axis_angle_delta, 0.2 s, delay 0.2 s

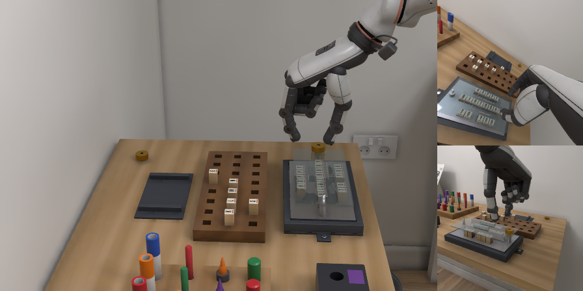R 305 -438 112, 1 -1 -100, 87 -49 1, 24, tips 21 35 177, 21 98 178, 9 62 106, -14 57 94, -31 55 85. Base. Camera 781 586 642, -25 -86 -44, -96 28 -2

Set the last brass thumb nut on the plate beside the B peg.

position: 3.0 3.1 0.1; rotation: 0.00 0.00 -1.00 16.4; gripper: 2.4; thumb: 0.0 0.0 0.0; index: 0.0 0.0 0.0; middle: 0.0 0.0 0.0; ring: 0.0 0.0 0.0; little: 0.0 0.0 0.0
base: 0.0 0.0 0.0
